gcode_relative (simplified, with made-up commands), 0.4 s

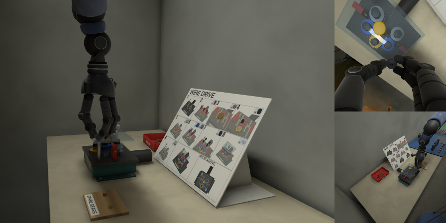R 519 -197 136, -1 0 -100, 58 -81 -1, 14, tips 0 -18 176, 15 18 178, -15 18 178. Camera 341 -1029 323, 44 89 -14, 90 -44 3

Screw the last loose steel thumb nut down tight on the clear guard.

G91 G1 X2.4 Y0.5 Z-0.1 A-0.3 B-0.2 C-41.2 S0.0
